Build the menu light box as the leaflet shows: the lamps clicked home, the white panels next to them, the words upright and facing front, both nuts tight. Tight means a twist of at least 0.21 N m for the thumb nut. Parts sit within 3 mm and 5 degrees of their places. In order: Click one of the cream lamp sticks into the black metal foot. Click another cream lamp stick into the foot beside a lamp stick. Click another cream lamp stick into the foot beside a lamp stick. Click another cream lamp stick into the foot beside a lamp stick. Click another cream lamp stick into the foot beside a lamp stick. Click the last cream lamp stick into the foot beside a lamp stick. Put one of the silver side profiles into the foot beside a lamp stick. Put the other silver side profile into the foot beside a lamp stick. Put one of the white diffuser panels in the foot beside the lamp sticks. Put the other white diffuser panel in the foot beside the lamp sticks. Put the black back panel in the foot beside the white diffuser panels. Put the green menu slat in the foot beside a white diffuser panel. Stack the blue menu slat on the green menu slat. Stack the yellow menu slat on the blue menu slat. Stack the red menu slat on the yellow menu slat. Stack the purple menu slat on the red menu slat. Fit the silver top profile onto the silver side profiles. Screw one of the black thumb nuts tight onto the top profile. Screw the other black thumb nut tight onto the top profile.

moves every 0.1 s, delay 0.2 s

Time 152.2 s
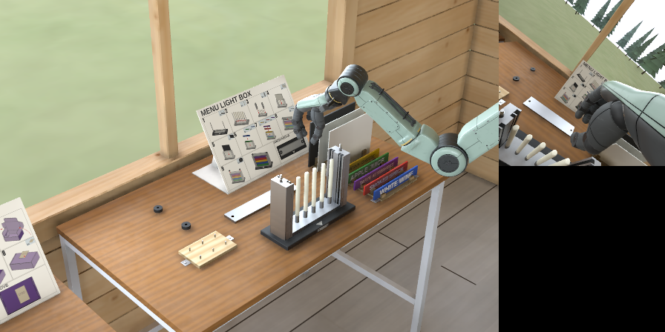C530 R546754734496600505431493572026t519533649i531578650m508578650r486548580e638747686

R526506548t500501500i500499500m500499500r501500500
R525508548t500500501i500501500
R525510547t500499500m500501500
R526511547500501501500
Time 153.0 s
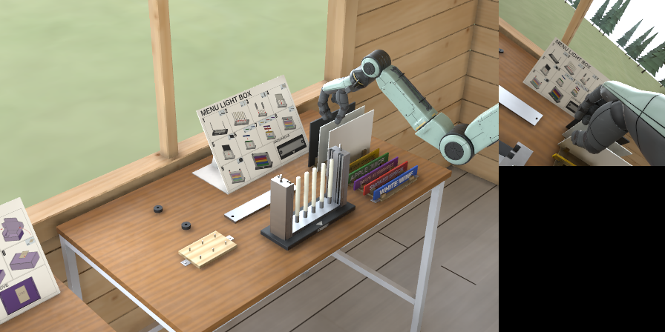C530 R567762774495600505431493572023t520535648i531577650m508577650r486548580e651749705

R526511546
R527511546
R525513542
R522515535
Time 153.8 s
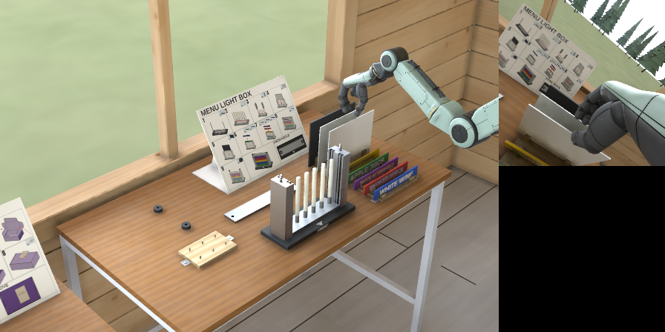C530 R585774806495600505432493573023t520535648i531577650m508577650r486548580e661745719

hold
hold
R501507498500501501500i500498500m500498500
R502514497t500504500i500495500m500495500
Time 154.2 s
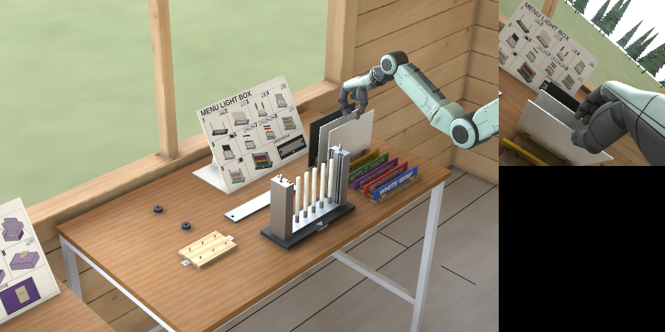C530 R585776806495600505431493572023t520535648i531577650m508577650r486548580e661746718

R502515497i500495500m500495500
R501512499i500495500m500495500
R500508500t500503500i500495500m500495500
Rt500503500i500495500m500495500
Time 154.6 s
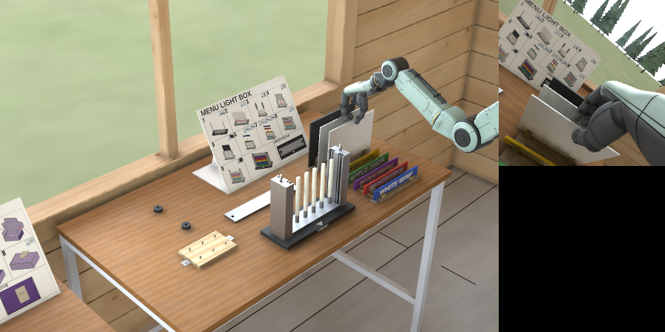C530 R586782805495600505431492572014t520539648i531572650m508572650r486548580e662748716

Rt500503501i500495500m500495500
Rt500503501i500494500m500495500
Rt500504500i500494500m500495500
Rt499506500
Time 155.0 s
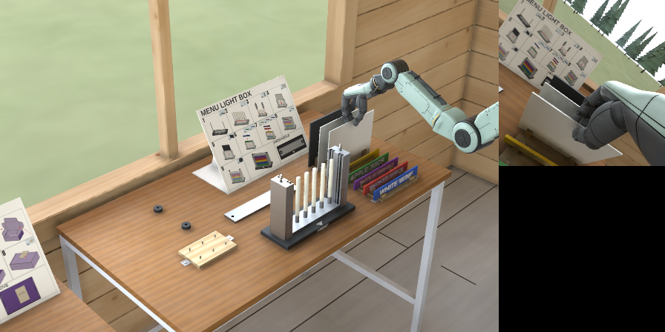C530 R586783806494600505431492572004t520542649i531565650m508565650r486548580e662748716

Rt499506499i500498499m500499499
Rt500507498i499496498m499496498r500500499
Rt501513495i498492497m499493496r500500497
Rt502518493i497489496m499490495r500500496
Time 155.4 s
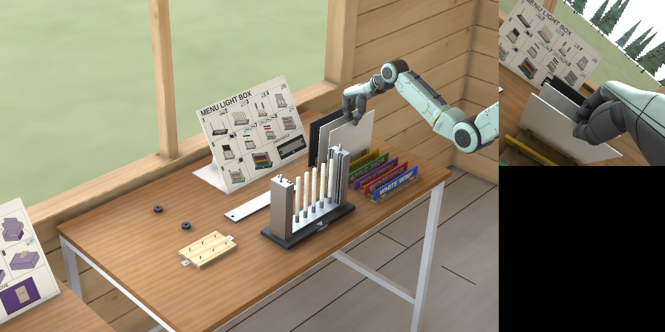C530 R586783806494600505431492572000t520545649i531563650m508564650r486548580e662748716

R500497500i497490496r500500496
R500493500r500500497
R500488500r500500497
R501483499r500501497
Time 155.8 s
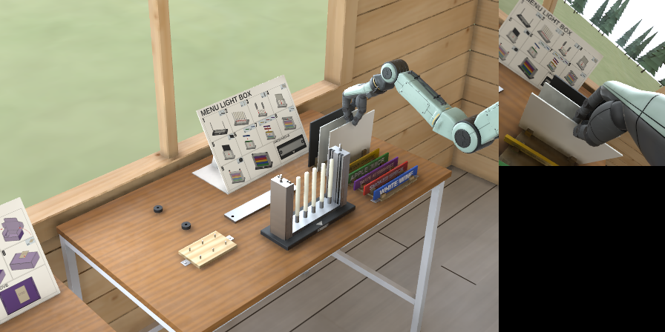C530 R586782806495600505432493572000t520545649i531562650m509562650r486548575e662748716

R500479498r500501497
R498475496r500501497
R496474492
R493474486499501499500r500501497
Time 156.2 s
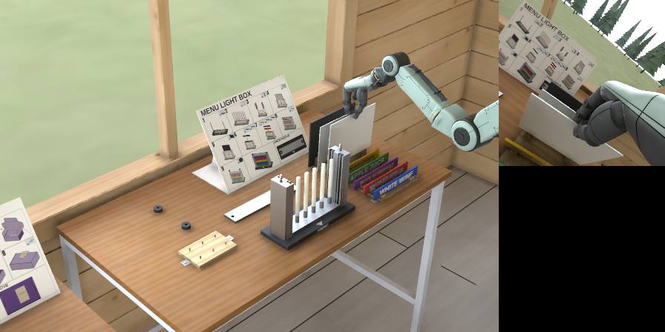C530 R586773805494600505432492572000t520545649i531562650m509562650r486549571e661747717

R490473478
R486471472500501500500
R482470467r500502499
R480470464
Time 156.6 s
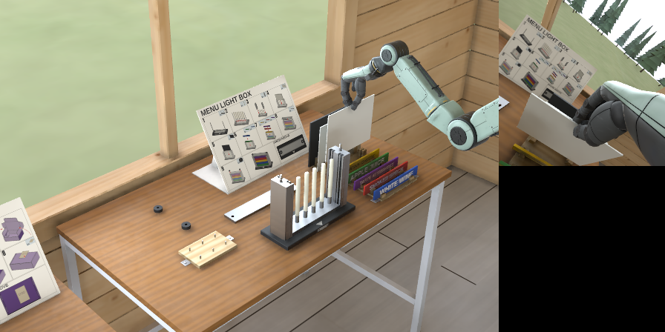C530 R581761796494600505433492573000t520545649i531562650m509562650r486550568e657746715

R478469462
R477468461
R477468461
R477468461500499500500
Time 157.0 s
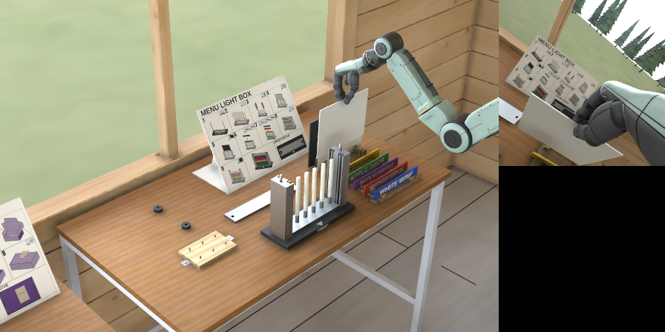C530 R572748780494600506433492574000t520545649i531562650m509562650r486552567e650744711

R477469461
R477469460499498500500
R478472459
R479473458
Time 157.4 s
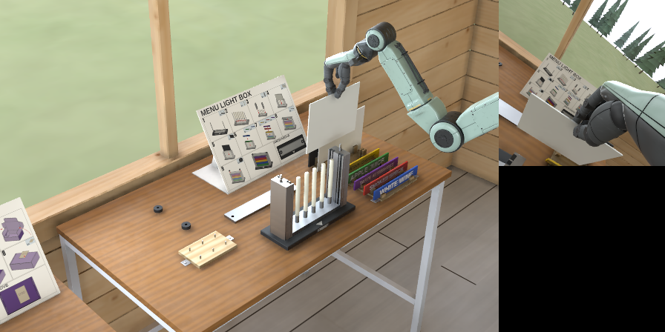C530 R562734762494600506432492572000t520545649i531562650m509562650r486552567e640740705

R481475456500499499500
R483478454
R484483452
R486488452
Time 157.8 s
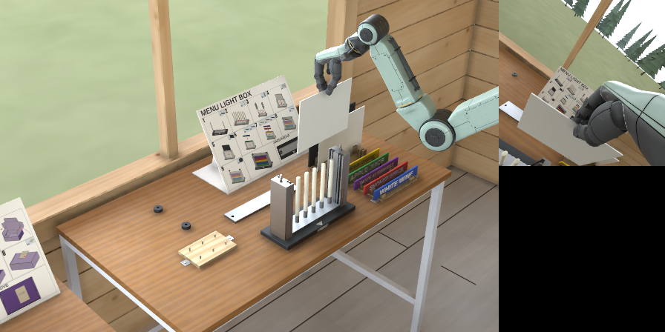C530 R553724743494600506431492572000t520545649i531562650m509562650r486552567e630735697

R489494455
R491501461500501500500
R493506470
R496510478
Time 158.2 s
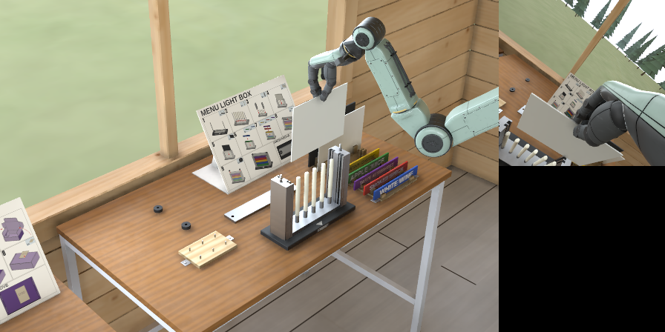C530 R548721721494600506431492572000t520545649i531562650m509562650r486552567e625735686

R498512486499500500500
R499511494
R500508498
R500505500
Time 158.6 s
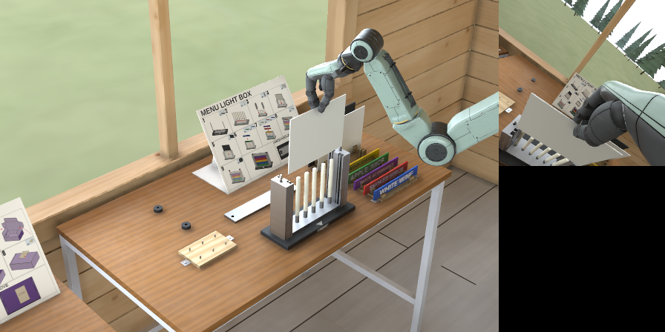C530 R547726716494600505432492573000t520545649i531562650m509562650r486552567e627738681

R500503500
hold
hold
hold
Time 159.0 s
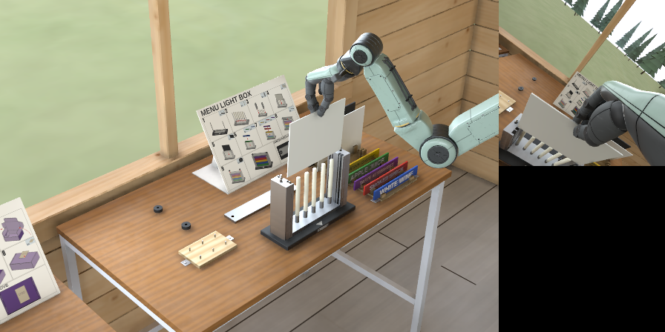C530 R547728716494600505432492572000t520545649i531562650m509562650r486552567e628739681

hold
R500500500
R500501500
R500502500t503518493i498491497
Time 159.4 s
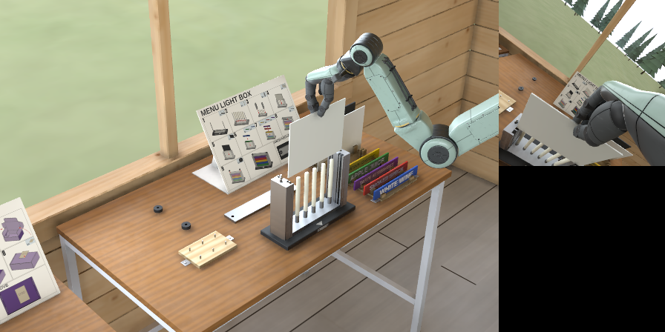C530 R547728716494600505431492572000t520545649i531562650m509562650r486552567e628739681

hold
R500501501
R500501501
R499501500499500500500
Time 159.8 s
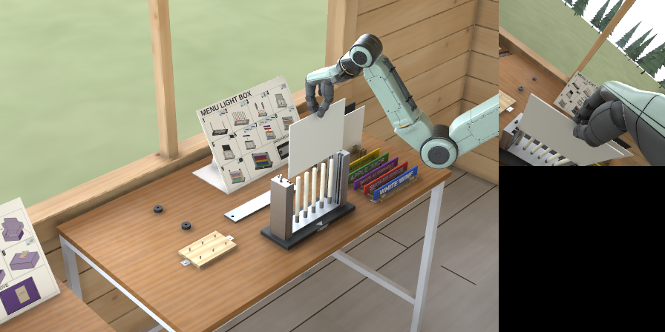C530 R547729717494600505431492572000t520545648i531562650m509562650r486552567e628739681

R499501500
R500501500
hold
hold
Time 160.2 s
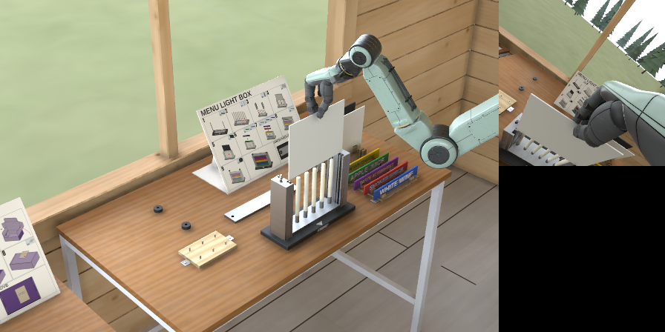C530 R546730717494600504431493573000t520545648i531562650m509562650r486552567e628739682

hold
R500500500500500501500
R500501500500500502500
R501502500
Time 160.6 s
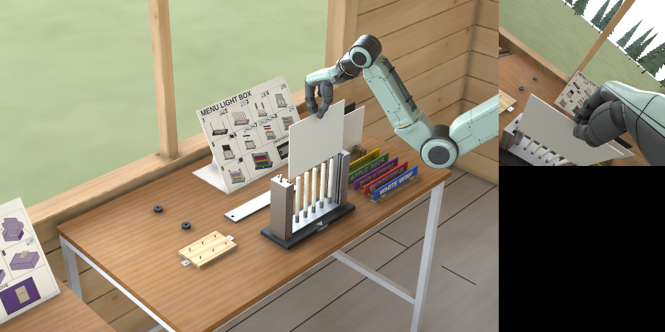C530 R546730717493600504432492572000t520545648i531562650m509562650r486552567e629739682

R501502500
R500503500
R500505500
R500506500
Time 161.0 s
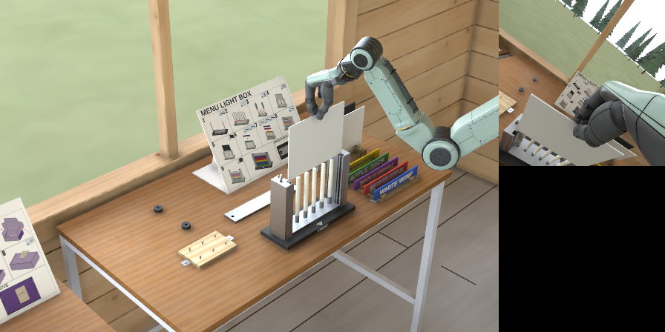C530 R546731717493600504432492573000t520545648i531562650m509562650r486552567e630741681

R500505500
R501503500
hold
hold
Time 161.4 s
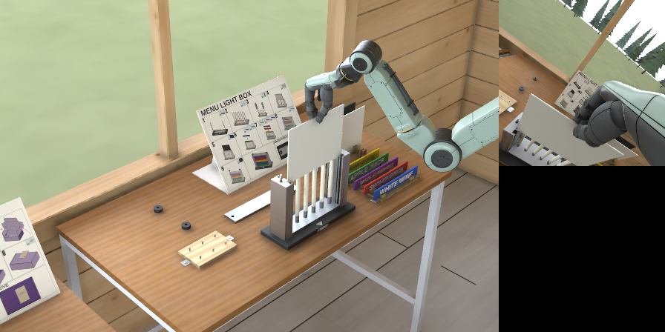C530 R546733717493600504432492573000t520545648i531562650m509562650r486552567e631742681

hold
R500508500
R500518500
R500529499
R500537499
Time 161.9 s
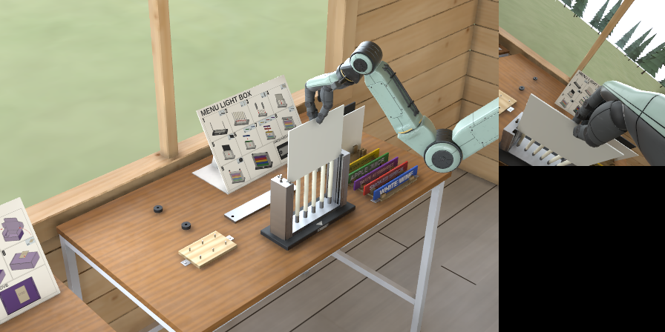C530 R546736717493600504432492573000t520545648i531562650m509562650r486552567e633744681

R500544500
R500546500
R501547500500500501500
R501545500
